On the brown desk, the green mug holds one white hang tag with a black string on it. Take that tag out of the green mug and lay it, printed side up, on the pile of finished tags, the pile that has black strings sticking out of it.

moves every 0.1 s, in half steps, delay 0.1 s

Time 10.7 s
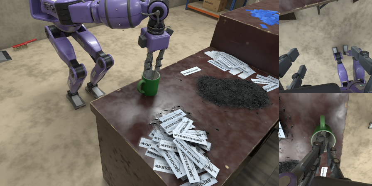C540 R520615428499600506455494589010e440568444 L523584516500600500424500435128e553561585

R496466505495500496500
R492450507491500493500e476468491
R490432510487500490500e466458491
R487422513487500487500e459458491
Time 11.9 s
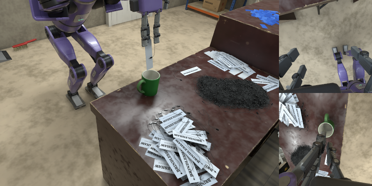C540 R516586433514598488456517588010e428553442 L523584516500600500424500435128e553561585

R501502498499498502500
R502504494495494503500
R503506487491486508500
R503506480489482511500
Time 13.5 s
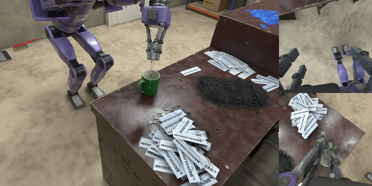C540 R520593413495585447406514531010e439552448 L523584516500600500424500435128e553561585

R505510471481472518500
R505510471482472516500
R505510471482472516500e495498496
R506510469481474518500e493496499
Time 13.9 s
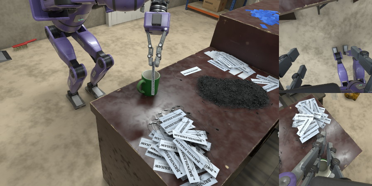C540 R521595407497577437401505511010e439553448 L523584516500600500424500435128e553561585

R507508472481472518500
R507510472481472518500
R505506471480472515500
R505508471482472516500
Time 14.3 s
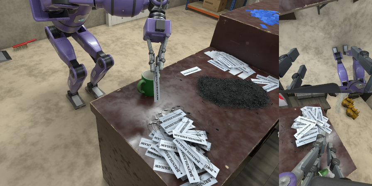C540 R522597401501567425401491490010e438553447 L523584516500600500424500435128e553562585

R508510471482474516500
R508512471481474518500
R507512472481472518500
R505512474482472516500
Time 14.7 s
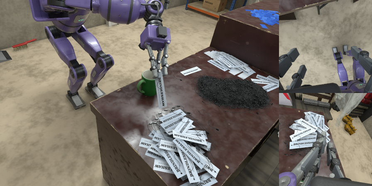C540 R524599394509556418407475473010e435555445 L523584516500600500424500435128e553562585

R505514471482472516500e482498491
R507514472481472518500e482500491
R507512472481472518500e480504490
R507516472482472516500
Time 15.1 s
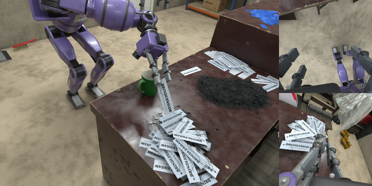C540 R525602388521546414419459459010e431555442 L523584516500600500424500435128e553561585

R508512471482472516500
R507510472481472518500
R505512474481472518500
R507516472482474516500
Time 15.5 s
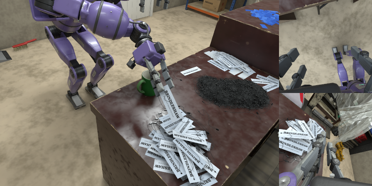C540 R527605382534537413436442450010e426557440 L523584516500600500424500435128e553562585

R507516472482474516500
R507512472481472518500e478502493
R504512472481472518500e481502492
R505512474482472516500e479504491
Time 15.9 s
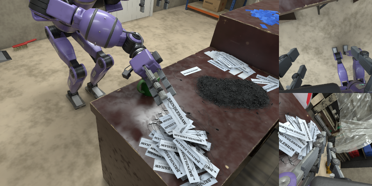C540 R528608376547530417455427448010e422559438 L523584516500600500424500435128e553562585

R507516472484472518500
R507514472481472518500
R507514475481472518500
R507514472482472516500
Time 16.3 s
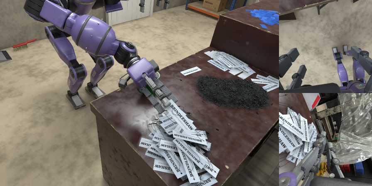C540 R530612370560527424477415452010e419561436 L523584516500600500424500435128e553561585

R507512472482472516500
R505514474481472518500
R505514474481472518500
R505516474482472516500
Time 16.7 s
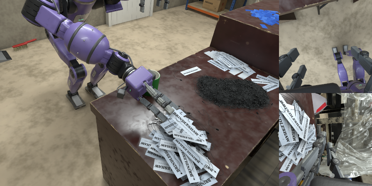C540 R532615363573526436501407464010e416566434 L523584516500600500424500435128e553561585

R506520477482474516500
R505528481481474518500
R504540488483474515500
R502548491485478513500
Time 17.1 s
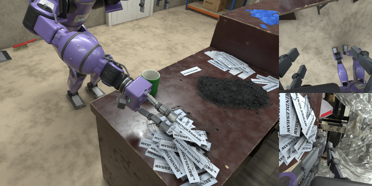C540 R533620359580527447517404477010e415573433 L523584516500600500424500435128e553561585

R499546494490486510500
R500536500493490505500
R499524502
R500516500
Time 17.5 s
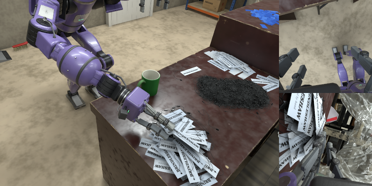C540 R532630358583529453526404486010e414587432 L523584516500600500424500435128e553561585

R502504501
hold
hold
hold
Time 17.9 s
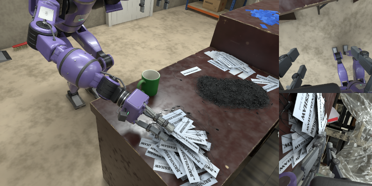C540 R533630358584529453525404486010e414588432 L523584516500600500424500435128e553561585

R502500501500500500510
hold
R500500500
hold
hold
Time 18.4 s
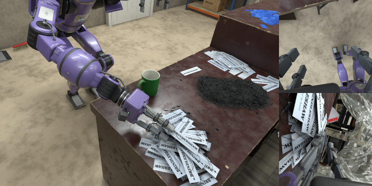C540 R533630358584529453525404486020e414588432 L523584516500600500424500435128e553561585

hold
hold
R495502503
R489504507
R479506511
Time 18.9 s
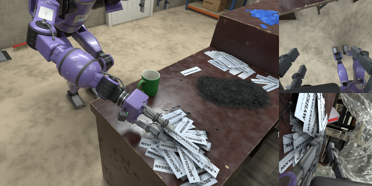C540 R532631359584529453525404486020e412588431 L523584516500600500424500435128e553561585

R469510517
R465510518
R467502520499500502500
R467482520493498505500
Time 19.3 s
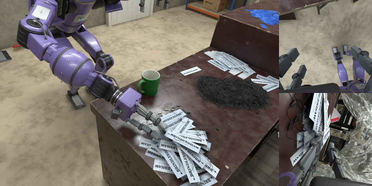C540 R525632362583529453525404486020e406586430 L523584516500600500424500435128e553561585

R467460520489496507500
R469442517487494507500
R475432513485494509540
R480428510484494510540
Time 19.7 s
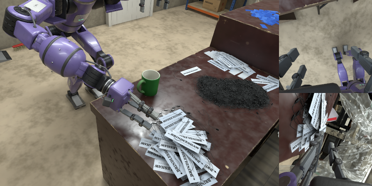C540 R518621367583529453531405497020e396572430 L523584516500600500424500435128e553561585

R485430509484494510540
R491448505487494507540e493448512
R494468501492496504540e497470508
R499486502498498503540
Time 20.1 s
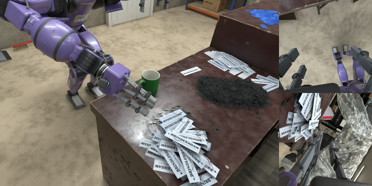C540 R515610368584529453536407507032e394562432 L523584516500600500424500435128e553561585

R500496500500500500536
hold
hold
hold
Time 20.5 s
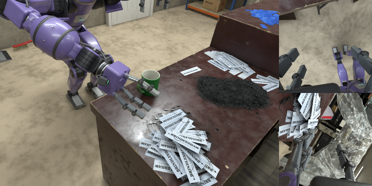C540 R515609368584529453536407507075e394560433 L523584516500600500424500435128e553562585

hold
hold
R500500500
hold
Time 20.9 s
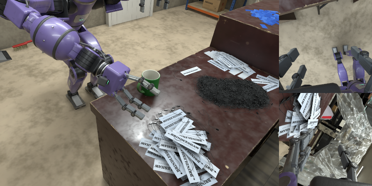C540 R515609368584529453536407507077e394560433 L523584516500600500424500435128e553562585

hold
hold
hold
hold
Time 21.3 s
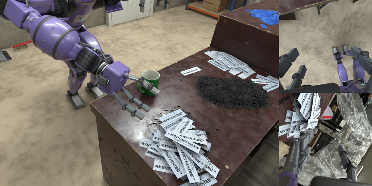C540 R515609368584529453536407507077e394560433 L523584516500600500424500435128e553562585

done
